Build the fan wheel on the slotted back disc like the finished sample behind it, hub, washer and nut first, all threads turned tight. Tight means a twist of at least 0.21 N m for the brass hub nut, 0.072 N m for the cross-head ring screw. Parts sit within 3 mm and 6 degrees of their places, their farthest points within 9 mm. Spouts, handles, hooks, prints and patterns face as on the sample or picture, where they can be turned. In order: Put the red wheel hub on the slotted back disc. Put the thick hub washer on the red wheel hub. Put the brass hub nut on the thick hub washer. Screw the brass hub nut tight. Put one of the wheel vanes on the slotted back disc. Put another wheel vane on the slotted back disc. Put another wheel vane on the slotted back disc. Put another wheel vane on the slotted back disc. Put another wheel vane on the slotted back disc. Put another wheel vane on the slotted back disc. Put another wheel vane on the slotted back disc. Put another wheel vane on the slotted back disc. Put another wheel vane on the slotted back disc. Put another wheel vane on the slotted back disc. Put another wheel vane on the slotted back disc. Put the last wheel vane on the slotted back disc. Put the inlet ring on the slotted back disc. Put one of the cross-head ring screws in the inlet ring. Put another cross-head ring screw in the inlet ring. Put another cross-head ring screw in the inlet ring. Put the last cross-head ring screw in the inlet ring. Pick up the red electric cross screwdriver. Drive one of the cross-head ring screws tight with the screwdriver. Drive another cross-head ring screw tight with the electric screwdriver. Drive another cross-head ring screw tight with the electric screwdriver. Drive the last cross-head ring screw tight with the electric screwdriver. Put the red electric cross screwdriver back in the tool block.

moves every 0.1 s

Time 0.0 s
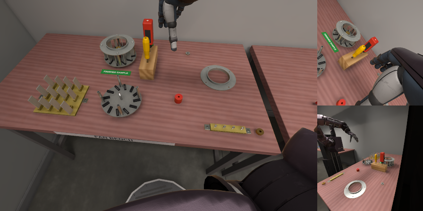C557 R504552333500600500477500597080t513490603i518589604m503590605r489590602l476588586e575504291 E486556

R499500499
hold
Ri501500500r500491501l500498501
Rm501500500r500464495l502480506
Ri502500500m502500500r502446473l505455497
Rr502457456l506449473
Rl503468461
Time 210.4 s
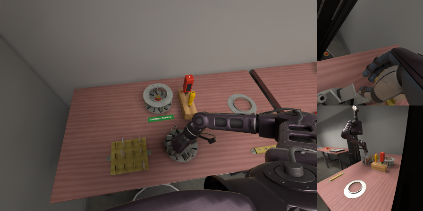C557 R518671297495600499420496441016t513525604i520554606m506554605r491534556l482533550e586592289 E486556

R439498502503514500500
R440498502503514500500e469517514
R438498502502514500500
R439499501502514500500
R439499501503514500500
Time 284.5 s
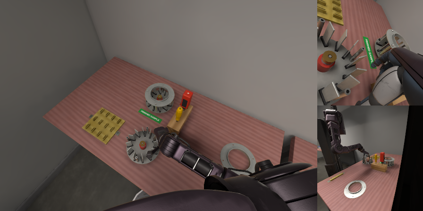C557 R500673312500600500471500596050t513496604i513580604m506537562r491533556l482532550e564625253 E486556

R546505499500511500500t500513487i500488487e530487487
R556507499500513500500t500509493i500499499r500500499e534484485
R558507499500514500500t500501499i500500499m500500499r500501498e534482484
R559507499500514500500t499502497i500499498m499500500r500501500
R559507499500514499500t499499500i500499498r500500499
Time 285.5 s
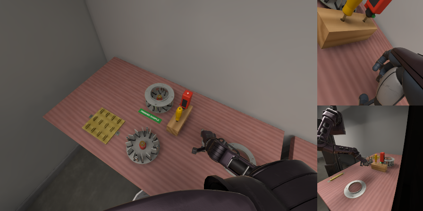C557 R554679311499600500514500599030t512510592i513569592m505536562r492534555l482533550e590608239 E486556

R559507499500514499500i500499499m500500499r500500499e516483494
R559507499500514499500l500500499e512485494
R558507499500514499500t500500499m500500501r500500501l500500501e510487496
R559507499500514499500r500500501l500500501e509488498
R559507499500514499500
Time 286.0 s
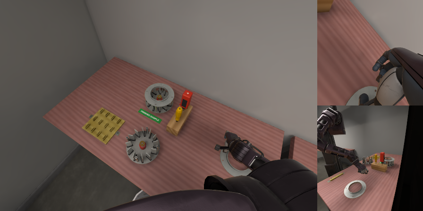C557 R583683310500600500537500593030t512510591i513568592m505537562r492534555l482533550e596601237 E486556

R560507500500514499500
R558508500500514500500
R551516499500512500500
R542523499500509499500
R525526500500505499500
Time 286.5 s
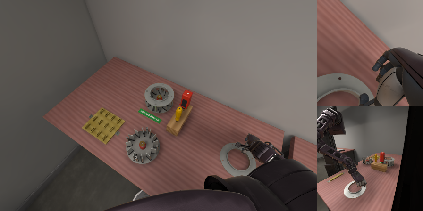C557 R609689310499600500555500584030t512510591i513568592m506537562r492534556l482533550e596600240 E486556

R510522500
R501513500
R499505500
hold
hold
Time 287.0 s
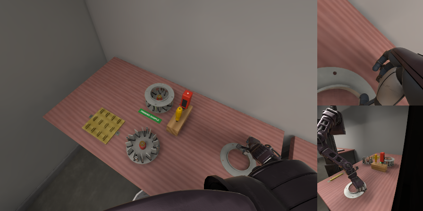C557 R613695310500600500556500583030t512510591i513568592m506537562r492534556l482533550e593605242 E486556

hold
R498500500
R498502500
R499504501
R499505501
R499505501
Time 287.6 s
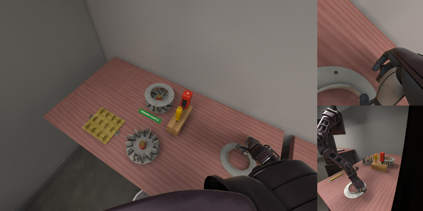C557 R612697310500600500556500583030t512510591i513568592m506537562r492534556l482533550e592606243 E486556

R499506500
R499506500
R499506500
R499505500
R499505500
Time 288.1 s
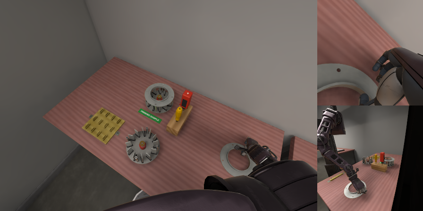C557 R613700310500600500556500583030t512510591i513568592m506537562r492534556l482533550e590608244 E486556

R499505500
R499506501
R498506500
R499506500
R499505500
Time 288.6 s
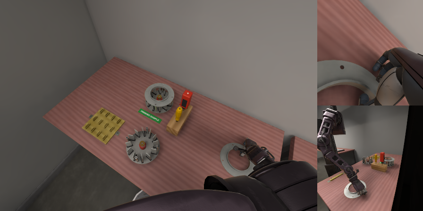C557 R612703310500600500556500583030t512510591i513568591m506537562r492534556l482533550e588610246 E486556

R499499500
Ri500501500
hold
hold
hold
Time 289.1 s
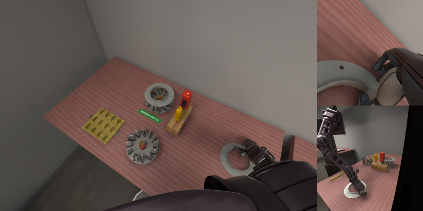C557 R612703310500600500556500583030t512510591i513569591m506537562r492534556l482533550e588610246 E486556

hold
R499500500t501502500i501495500
R499501500t501504499
R499501500i501495500
Rt501505500i500495500
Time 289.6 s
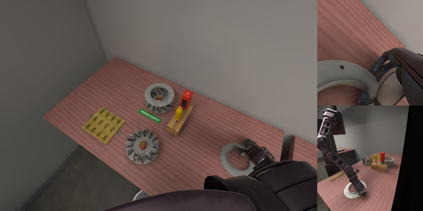C557 R613703310500600500556500583025t513513590i514565591m506537562r492534556l482533550e588610246 E486556

Ri500495500
Rt500503500i500495500
Rt500497500i501495500
Rt500498500i500500501
Rt500503499i500497499m500500499r500500499l500500499
Rm500500498r500500498l500500498
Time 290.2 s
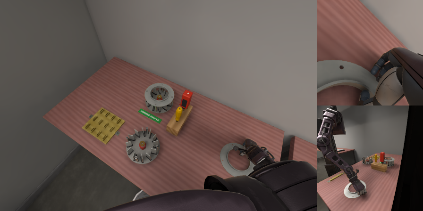C557 R612703310500600500556500583020t514515590i514559591m506537562r492534555l482533550e588610246 E486556

Rt500505499i501496499m500500497
Ri501494499r500500498l500500498
Rm500500498
Rr500501498
Rt500504499l500500499
hold
Rt500505498i501492498m500500499r500500499l500501499
hold
Rt500507498i501491497m500500498r500500499l500501499
hold
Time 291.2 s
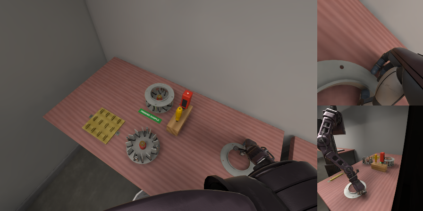C557 R613703310500600500556500583019t513517591i514559591m506537557r492535551l482534546e588610246 E486556

Rt501508497i502490496m500500498r500501498l501500499
hold
R499500500t501510497i502488496l500500499
R499494500
R499485500t501511496i502487495m500501499r499500499l500500499
R500470501
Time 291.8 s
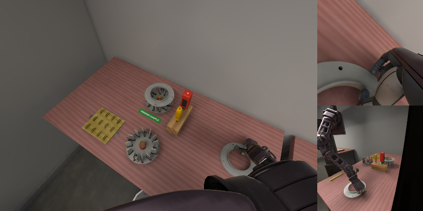C557 R612699310500600500557500582019t514516592i514559591m506537555r492535549l482534545e589609244 E486556

R499461500t500513494i502487494m500501498r500501498l500501499
R498462500
R498473500
R498486500
R499494501
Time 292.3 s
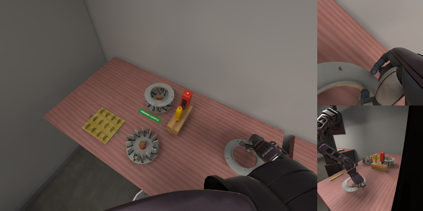C557 R612687310500600500556500583019t514517592i514559591m506538553r492536547l481535544e598599239 E486556

hold
R499499500
hold
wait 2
R499500499
hold
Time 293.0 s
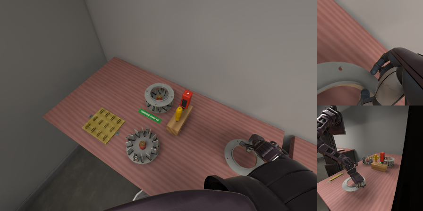C557 R612687310500600500556500583019t514517592i514559591m506538553r492536547l481535544e598599239 E486556

hold
hold
B499503496
B496513485
B491527470
B487541455
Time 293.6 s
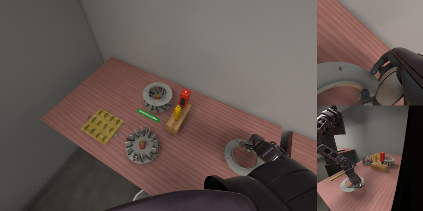C557 R611687309500600500556500583019t514517592i514559591m506538553r492536547l481535544e595599237 E486556

B484552444
B483559437
B483560435
B484556439
B486549446
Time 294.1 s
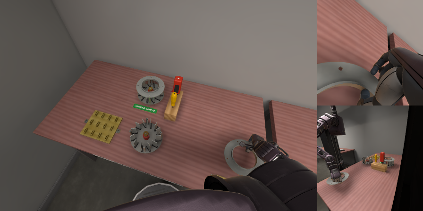C557 R613686310500600501556499583019t514517592i514559591m506538553r492536547l481535544e598599240 E486557

B488538457
B492525472
B497511488
hold
hold
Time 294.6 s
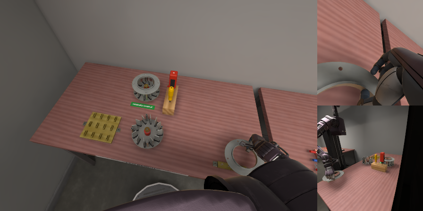C557 R613686310500600501556499583019t513517592i514559591m506538553r492536547l481535544e599599240 E486557

hold
hold
hold
hold
hold
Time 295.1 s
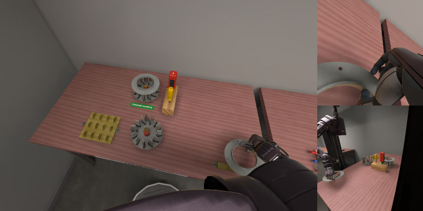C557 R612686310500600500556500583019t513517592i514559591m506538553r492536547l481535544e598599239 E486556

hold
hold
hold
R491497501500498500500
R482496503500495500500
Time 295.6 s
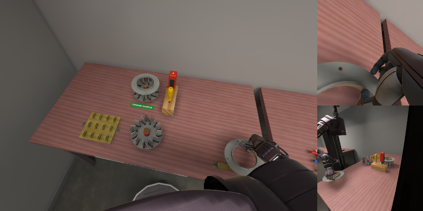C557 R612686310500600500556500583019t513517592i514559591m506538553r492536547l481535544e598599239 E486556

R466494507499490500500
R453493510499485500500
R444491512500483500500
R441490513500482501500
R440490513500481501500
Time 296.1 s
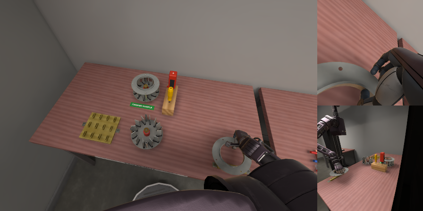C557 R590683314500600500536499593019t513517592i514559591m506538553r492536547l481535544e597600239 E486556

R441490513499481501500e499503516
R441491512499481500500e497504518
R441490512500482500500e496506520
R440490512500481501500
R441490512500482501500
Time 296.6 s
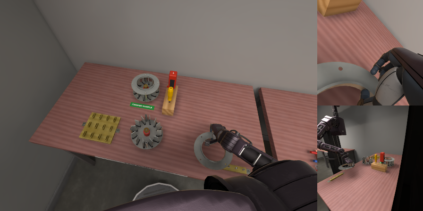C557 R563679320500600500505499600019t513517592i514559591m506538553r492536547l481535544e595603247 E486556

R441490513499481501500
R440491513499482500500
R441490513499482500500
R441490512500482501500
R441490512500481501500
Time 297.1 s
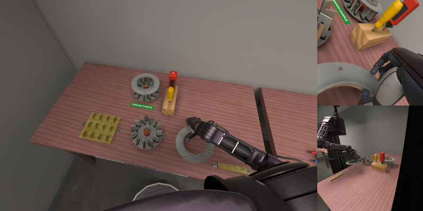C557 R535674326500600500475500597019t513517592i514559591m506538553r492536547l481535544e587610259 E486556

R441491512500481500500
R440490512499481500500
R441490512499482500500i503487495m500500499l500500499
R441490512500482501500
R441490512500481500500
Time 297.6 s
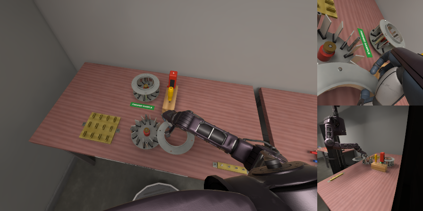C557 R507670332500600500447500585019t513517591i515559592m506538553r492536547l481535543e573615273 E486556

R440490512500481500500e463499535
R441490512500482500500e461496535
R441490512500482500500
R442492511499482500500
R448501510499485500500
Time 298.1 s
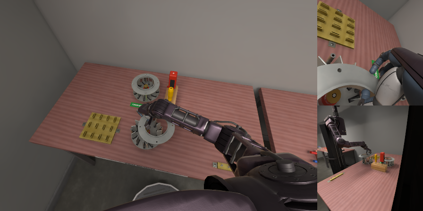C557 R479667338500600500423500564019t513517591i516559592m506538552r492536547l481535543e553614290 E486556

R458511508500489500500
R474518504500493500500t502513494i500486495
R488518501
R498512499500500500500
R500505498
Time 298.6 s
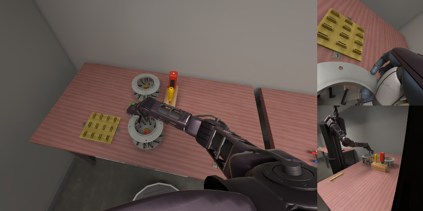C557 R467673341500600499417500555019t514517591i514559592m506538552r492536547l481535543e541613293 E486556

hold
hold
hold
R499504498500498498500
R498508496500496496500
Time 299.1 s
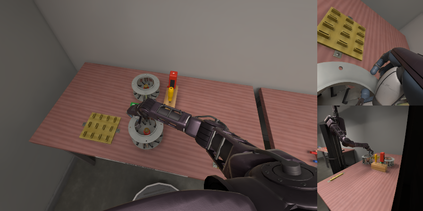C557 R467675341501600500416501555019t514517591i514559593m506538552r492536547l481535543e541613293 E486556

R496511494499495495500
R496511494499495495500
R497510496
R498507498500498499500
hold
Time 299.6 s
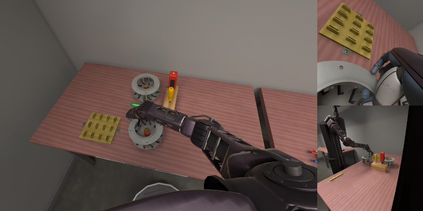C557 R466680339506600499413505549019t514517591i514559593m506538552r492536547l481535543e537613293 E486556

hold
R500499499500500499500
hold
hold
R500501501500502500500
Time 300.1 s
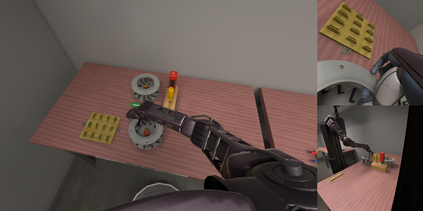C557 R467680339506600499413506549019t514517591i514559593m506538552r492536547l481535543e537613293 E486556

R501502502500503500500
R501502501
R500502500t500510496i502489496
Rt500503499i501496499
Rt500499500i500501500
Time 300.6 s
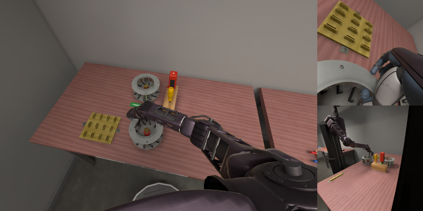C557 R467680340505600499415505552019t514517591i514559592m506538552r492536547l481535543e536613294 E486556

Rt499497500i499503500
Rt499494500i499506500
Rt499494500i499508500m500499504r500498502l501498502
Rt500498499m500498506r500499503l500499502
Ri500502499m500499507r500498506l501499505
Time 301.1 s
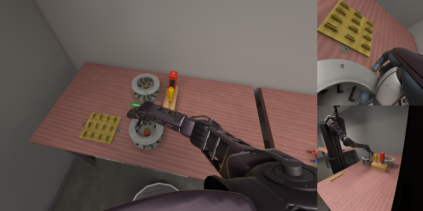C557 R467681340506600499415506552028t513511591i513568592m506536557r492535549l482534545e536613293 E486556

Rm500500505l500499503
Rt500501500i500499500m500500504r500500502l500500502
Ri500499500r500500502l500500501
Rl500500501
Rr500500503l501499503
hold
R499494499
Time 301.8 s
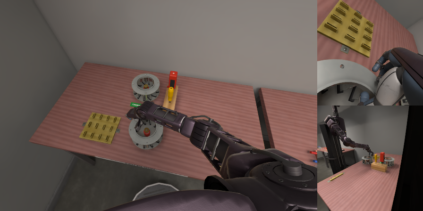C557 R467680340506600499415506552026t513512591i513566591m506536562r492534555l482533550e536613293 E486556

R499485499
R500476499
R500473499
R500477499
hold
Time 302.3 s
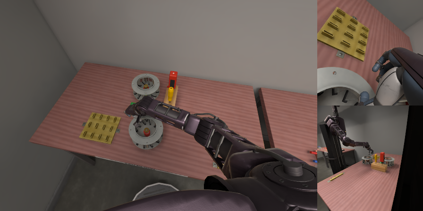C557 R467671340506600499415506552026t513513591i513566591m506536562r492534556l482532550e540612295 E486556

hold
hold
hold
Rt500499503i500502505m499500504
Rt501493510i501510512m499502518
Rt502485513i503517513m499520536
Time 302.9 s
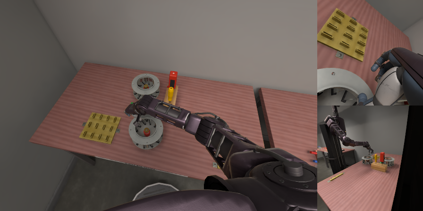C557 R467670340506600499415506552034t514508598i513574601m505536574r492534556l482532550e541612295 E486556

Rt499480509i505517507m500547537
Rt501484503i505509502m501546524
Rt498492499i504505499m501534507
R499499499t499497499m501515500
hold
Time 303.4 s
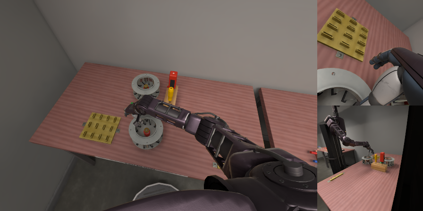C557 R467670340506600499415506552080t513490603i519588604m505588606r492534556l482532550e540612295 E486556

hold
R500500497500498501500t500503501i500498501m500498500
R502500495500496502500t500516501i500484501m500488500
R504500492501493503500
R506500491501491504500t500512500i500488500m500489500
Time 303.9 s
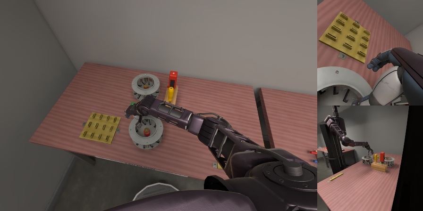C557 R468670338503600500411503546059t513504605i519574605m505578605r492534556l482532550e543612295 E486556

R505503491501492504500t500511500i500489500m500488500
R504507494500495502500t500514500i500488500m500488500
R501506496500498501500t500515500i500488500m500488500
Rt500511500i500488500m500488500
Rt500509500i500495500m500488500
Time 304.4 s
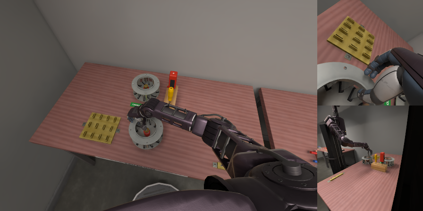C557 R469672336500600500409500541025t513521605i520557606m505560606r492534556l482532550e546612294 E486556

Rt500503500i500495500m500494500
Ri500498500m500497500
Rt500505498i500495499m500497498r500500499l500500499
Rt500504499i500498499m500497499
Rt501512497i500494499m500493498r500500498l500500498
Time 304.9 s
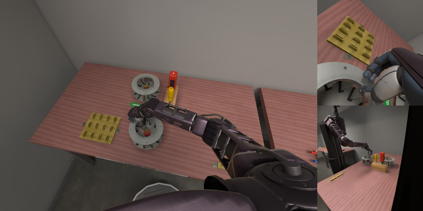C557 R470672336500600500409500541013t513527604i520552605m505553604r492534555l482532550e546612294 E486556

Rt500502500i500499500m500499500r499500500l500501500
Rt501509497i499495499m500496499r500500498l500501499
Rt499494502i500503501m500503502r500500501l500500501
Rm500503501
Rt499492502m500503501
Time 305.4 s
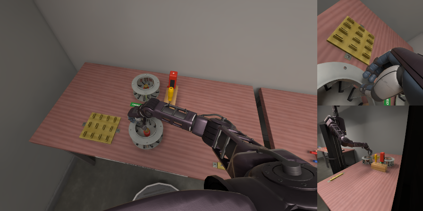C557 R469672336500600500409500541012t513528604i519552605m505553605r492534555l482533550e546612294 E486556

R499500499t500497501i501501500
R499503499
R499507499
R499509499
R498508499
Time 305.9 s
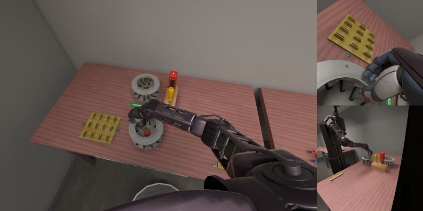C557 R469674336500600500409500541014t513526605i520553605m505553605r492534555l482533550e545613293 E486556

R499505499
R499502499
hold
Rt500506500i500495500m500495500
hold
Rt500506500i500495500m500495500
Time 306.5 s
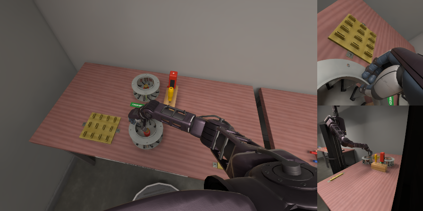C557 R469675336500600500409500541007t513530605i520549605m505550605r492534555l482533550e544613293 E486556

Rt500506500i499495500m500495500
Rt500506500i500495500m500495500
Ri500495500m500495500
Rt500505498i499498499m500499499
Rt501509496i498497498m499498498r500500498l500500499
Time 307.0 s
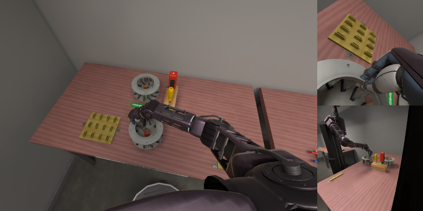C557 R469675336500600500409500541000t513534606i521545606m506545606r492534555l482533550e545613293 E486556

Rt501512495i498496498m499496497l501500498
Ri499495498r500500497
Ri499494497m500495497l501500498
Rr500500498l501500498
Ri499494498m500495498r500500498l500500498
hold
R499499499r500500498l500500498
hold
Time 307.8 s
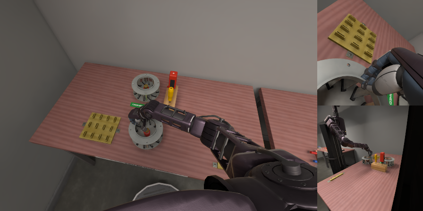C557 R469675336500600500409500541000t513535604i520545605m506545605r492534550l482533545e545613293 E486556

Rr500500498l500501498
R499499499
hold
Rr500501499l500501499
R500499500500502500500
R502499501500505500500
R502499501500506500500
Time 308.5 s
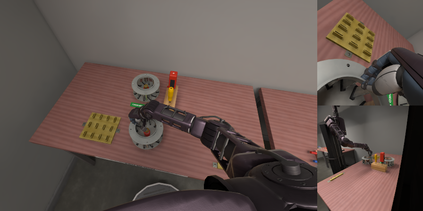C557 R470675336500600500410500544000t513535604i520545605m506545605r492535548l482534543e545613293 E486556

Rr499501499l500501500
hold
R499500499
hold
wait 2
R500499499500502500500
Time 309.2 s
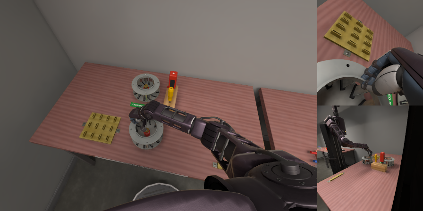C557 R470675337500600500411500546000t513535605i520545605m506545605r491536547l482535543e545614292 E486556

R500499499500504500500
hold
hold
hold
R499500499500502499500
R500500499500503499500
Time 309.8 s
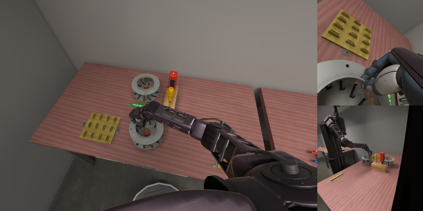C557 R470675337500600500413500550000t512535605i520545605m506545605r491536547l482535543e545614291 E486556

hold
hold
R499499500
hold
hold
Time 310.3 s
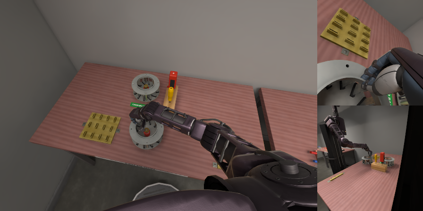C557 R471675337500600500414500551000t512535605i520544605m506545605r491536547l482535543e545615291 E486556

hold
Rt501505499i499497499m500497499
Rt500499500i500499500m500499500
Rt500498500i500502500m500502500
Rt500496500i500504500m500504500
Rt500492499i501509499m500509499r500500501l500500501
Ri500507500m500506500r500499504l500498504
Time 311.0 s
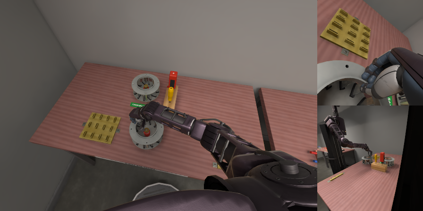C557 R470675337500600500414500551009t512529605i521550605m506551605r491535548l482535544e545615291 E486556

Rt500496500r500499503l500499503
Rr500499505l501498504
Rr500499504l501499503
Rr500499504
Rr500500502
Rl500500501
